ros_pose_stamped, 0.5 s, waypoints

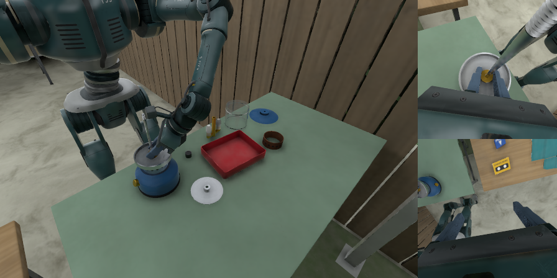R 323 -446 454, 0 0 -100, 0 -100 0, 110. L 407 -17 143, -44 -51 -74, -77 64 1, 25. Base. Camera 857 -179 570, -58 50 -65, 65 76 0
right_pose: {position: {x: 0.3229, y: -0.4460, z: 0.4536}, orientation: {x: 1.000, y: 0.000, z: 0.000, w: 0.001}}
right_gripper: {position: 0.1100}
left_pose: {position: {x: 0.4071, y: -0.0167, z: 0.1429}, orientation: {x: 0.400, y: -0.843, z: 0.147, w: 0.329}}
left_gripper: {position: 0.0252}
base: {forward: 0.0000, left: 0.0000, turn_left: 0.000}

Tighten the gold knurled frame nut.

right_pose: {position: {x: 0.3225, y: -0.4462, z: 0.4534}, orientation: {x: 1.000, y: 0.000, z: 0.000, w: 0.000}}
left_pose: {position: {x: 0.4079, y: -0.0154, z: 0.1429}, orientation: {x: 0.247, y: -0.901, z: 0.093, w: 0.345}}
left_gripper: {position: 0.0192}
